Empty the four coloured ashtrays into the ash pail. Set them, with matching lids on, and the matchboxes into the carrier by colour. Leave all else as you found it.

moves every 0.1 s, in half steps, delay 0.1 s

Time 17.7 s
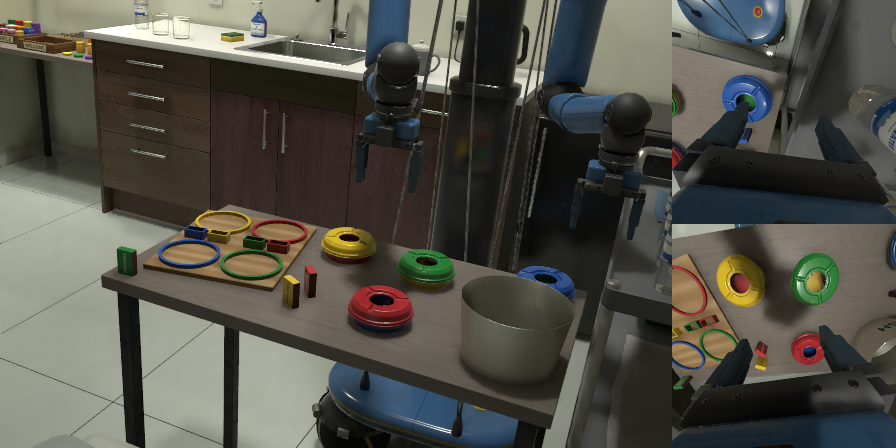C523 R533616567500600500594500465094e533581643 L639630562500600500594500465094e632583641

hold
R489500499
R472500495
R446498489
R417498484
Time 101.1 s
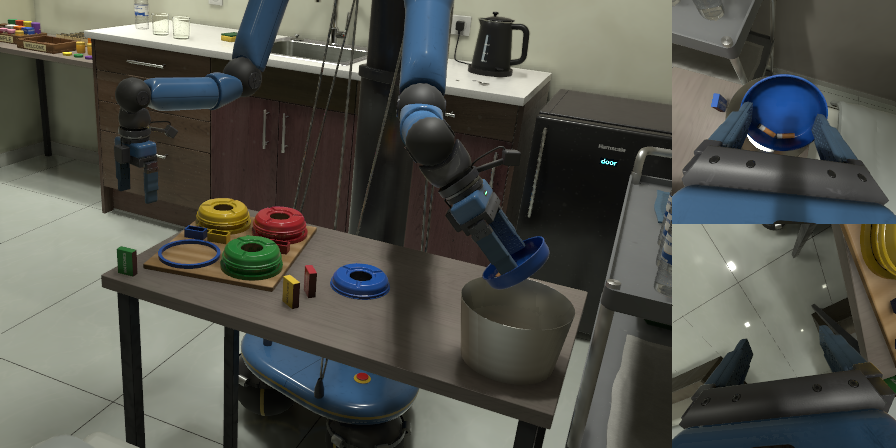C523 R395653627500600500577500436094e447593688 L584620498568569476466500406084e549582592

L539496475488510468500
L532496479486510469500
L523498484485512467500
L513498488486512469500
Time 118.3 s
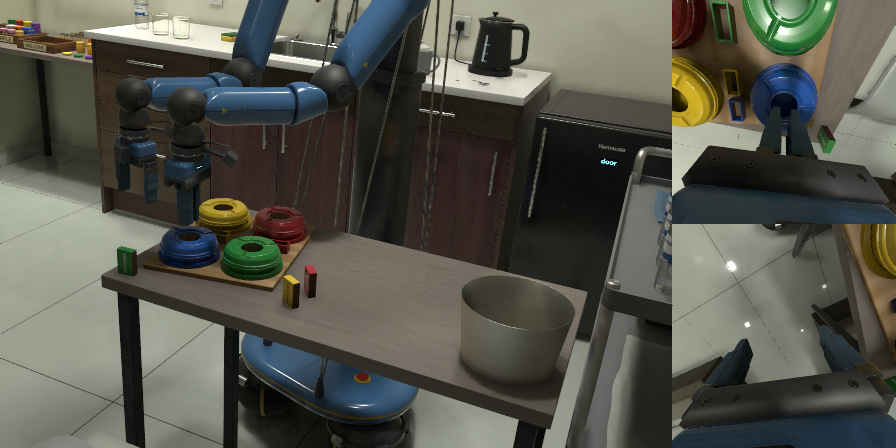C523 R395653627500600500577500436094e447593688 L436645575500600500465500406013e504581616

B504510473
B507517456
B509521445
B510522441
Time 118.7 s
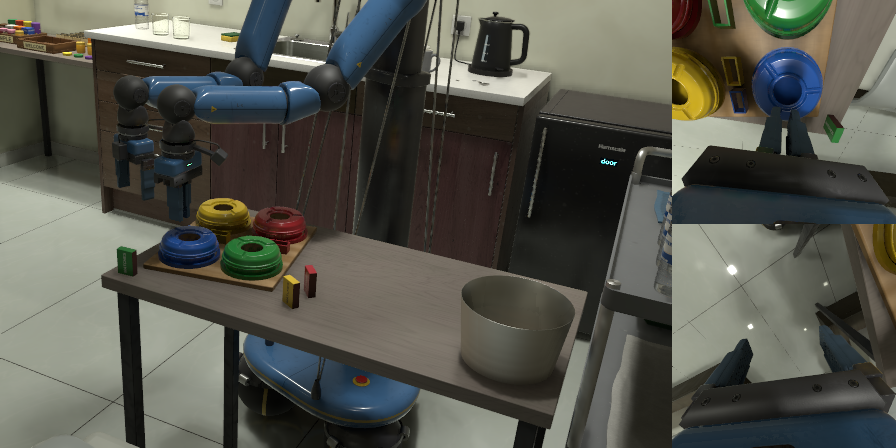C523 R392653635500600500570500428094e450593691 L427644579500600500455500410013e498581613

B510521443
B508518453
B505512468
B502504485
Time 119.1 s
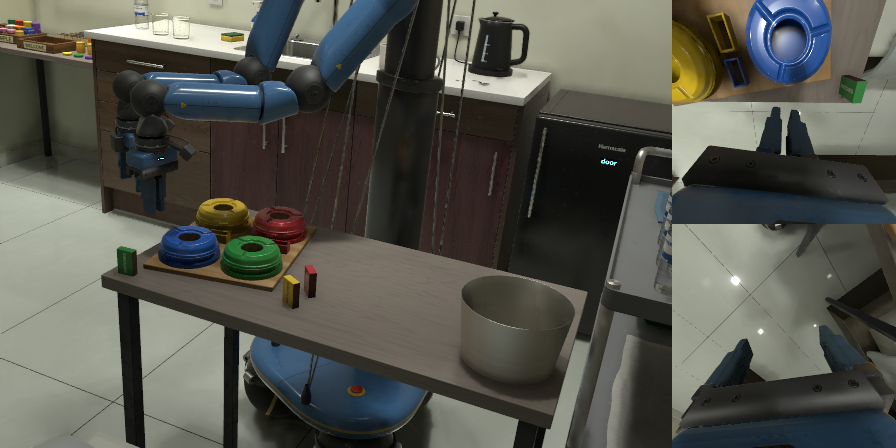C523 R388653647500600500557500418094e453593694 L414645587500600500442500419013e489580609

hold
hold
hold
hold
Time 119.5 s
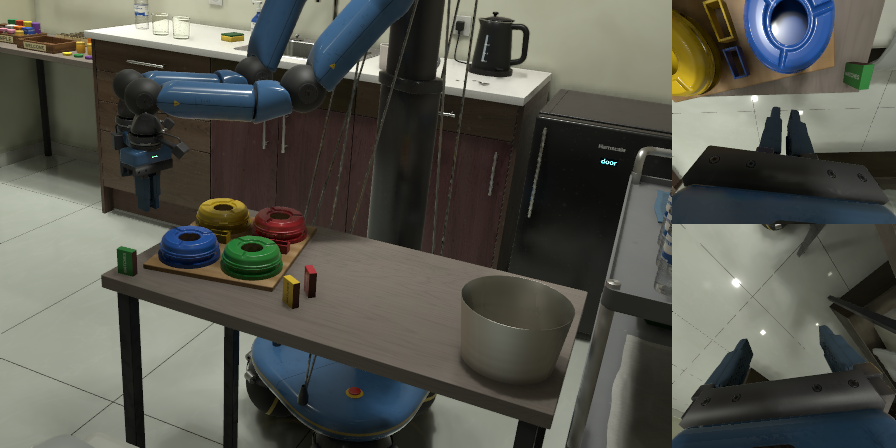C523 R387653649500600500556500417094e453593694 L412644589500600500441500420013e489581610

hold
L498500484501496506519
L496500470505492511500
L495498450508488516500
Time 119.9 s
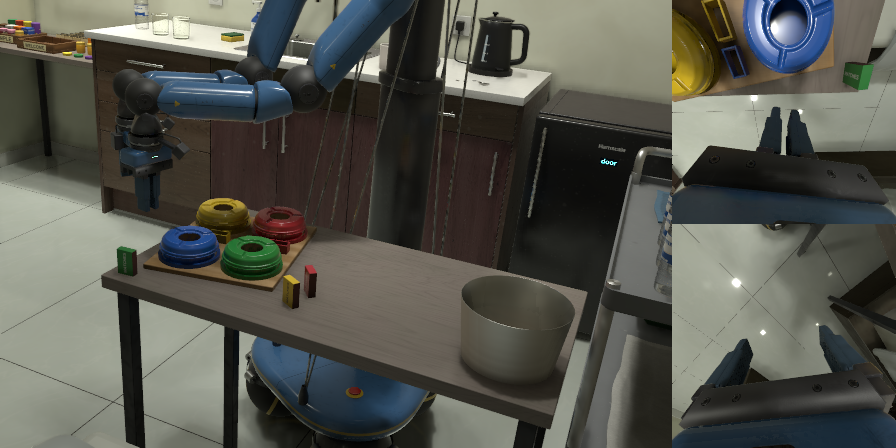C523 R387653649500600500556500417094e453593694 L412645586497600501442499418013e490581608

L491498432510484522500
L490498422511480526500
L492500420513480526500
L491502424515482525500
